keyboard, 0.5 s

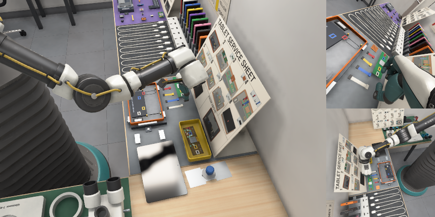R 66 737 690, 7 100 1, -18 0 98, 16, tips 17 25 106, 17 69 108, 6 43 74, -10 40 66, -21 39 60. Base. Camera 1541, -1 77 64, 100 2 0

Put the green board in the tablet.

> a9 f11 w70 l1
